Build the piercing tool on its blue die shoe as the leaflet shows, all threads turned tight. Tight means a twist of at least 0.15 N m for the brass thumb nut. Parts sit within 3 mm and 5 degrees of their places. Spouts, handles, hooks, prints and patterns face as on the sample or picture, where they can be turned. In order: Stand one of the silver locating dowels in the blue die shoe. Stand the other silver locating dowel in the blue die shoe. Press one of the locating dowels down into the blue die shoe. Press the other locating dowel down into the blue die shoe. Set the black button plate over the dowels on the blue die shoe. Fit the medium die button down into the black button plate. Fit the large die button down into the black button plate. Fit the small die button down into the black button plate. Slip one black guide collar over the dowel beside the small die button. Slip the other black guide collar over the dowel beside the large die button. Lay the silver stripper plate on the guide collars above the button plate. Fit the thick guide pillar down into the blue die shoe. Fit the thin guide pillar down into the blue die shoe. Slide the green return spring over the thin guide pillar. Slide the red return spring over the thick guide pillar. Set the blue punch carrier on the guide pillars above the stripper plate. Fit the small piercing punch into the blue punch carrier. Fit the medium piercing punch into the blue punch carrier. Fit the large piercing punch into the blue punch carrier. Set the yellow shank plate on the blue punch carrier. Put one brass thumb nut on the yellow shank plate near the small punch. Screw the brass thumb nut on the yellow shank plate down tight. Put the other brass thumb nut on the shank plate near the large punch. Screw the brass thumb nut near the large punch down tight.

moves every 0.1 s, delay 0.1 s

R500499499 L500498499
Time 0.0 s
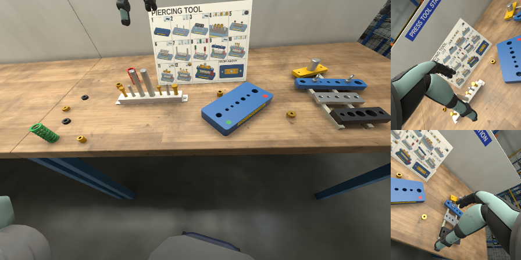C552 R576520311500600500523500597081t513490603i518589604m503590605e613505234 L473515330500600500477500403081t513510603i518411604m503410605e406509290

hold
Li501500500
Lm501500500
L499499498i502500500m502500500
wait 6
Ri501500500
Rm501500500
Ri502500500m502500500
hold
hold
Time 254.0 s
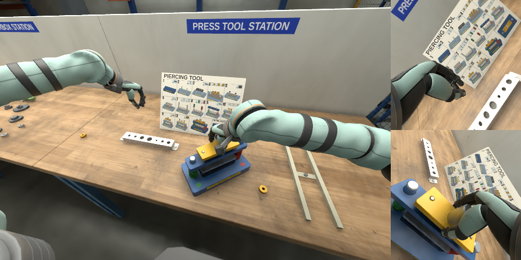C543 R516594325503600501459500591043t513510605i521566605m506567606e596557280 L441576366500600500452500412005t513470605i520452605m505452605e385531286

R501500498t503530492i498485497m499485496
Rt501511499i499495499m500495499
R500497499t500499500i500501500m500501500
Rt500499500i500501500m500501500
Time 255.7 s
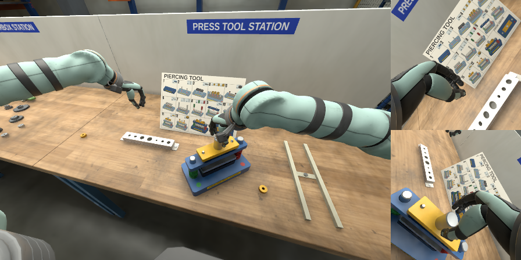C543 R516581326503600501459500591044t513512604i520569605m505569605e595549280 L441576366500600500452500412005t513470605i520452605m505452605e385531287

R501483498t500507500m500496500
R501492499t501522495i499489498m500490498
Rt500503500i500497500m500498500
Rt500495501i500501500m500501501
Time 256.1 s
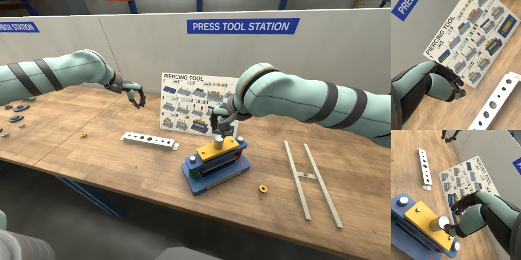C543 R517575326503600501459500591024t513524603i519561605m505561604e595544280 L441576366500600500452500412005t513470605i520452605m505452605e386531287

hold
Rt500493501
hold
B501505504
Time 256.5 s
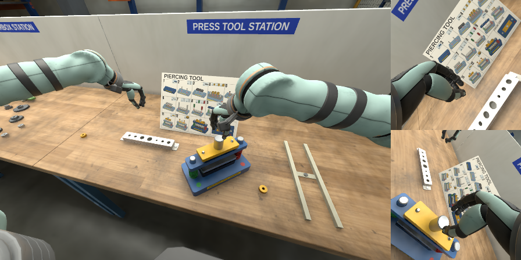C543 R517576326503600501459500591036t513515605i520564605m505564605e595544280 L441576366500600500452500412005t513470605i520452605m505452605e386531287

B503513510
B506523517
L495501501500500500500 B508532524
B510540530
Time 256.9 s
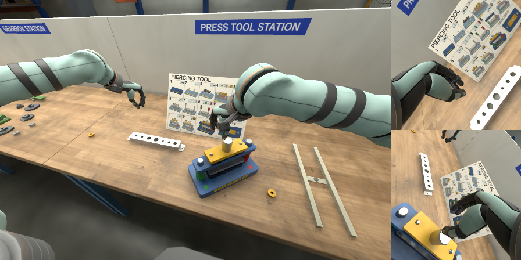C543 R516576326502600501459500591037t513514605i520564605m505564605e595544279 L441575367500600500452500412005t513470605i520452605m505452605e386531288

B512547535
B513553540
R499498498 B513558544
B514562546
